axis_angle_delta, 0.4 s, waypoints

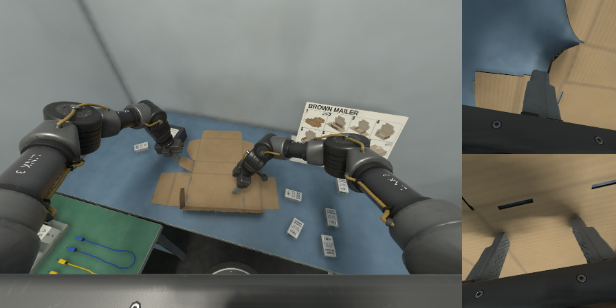R 524 -17 18, 2 38 -93, -100 4 0, 79. L 623 261 71, 0 -13 -99, -4 -99 13, 0. Base. Head 0 52. Camera 121 1 752, 62 0 -79, 0 -100 0

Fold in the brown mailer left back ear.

right position: -0.3 0.0 -1.1; rotation: -0.65 0.39 0.65 0.7; gripper: 8.0
left position: -0.2 -8.2 0.1; rotation: -1.00 0.06 -0.03 18.3
base: 0.0 0.0 -0.1
